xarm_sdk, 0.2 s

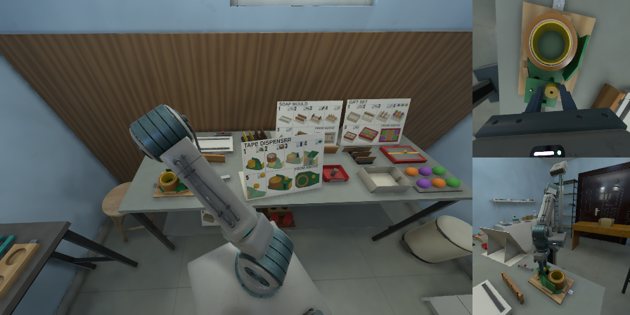R 580 146 87, -1 1 -100, 99 -12 -1, 33. Base. Head -25 46. Camera -3 116 732, 63 -29 -72, -42 -91 0
arm.set_servo_cartesian([580.4, 145.9, 87.1, -179.5, -0.4, 83.1])
arm.set_gripper_position(257)
base.move(0.0, 0.0, 0.0)
head.move(-25.1, 45.9)

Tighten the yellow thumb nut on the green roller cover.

arm.set_servo_cartesian([580.6, 145.4, 88.0, -180.0, -0.4, 111.7])
head.move(-25.2, 45.9)
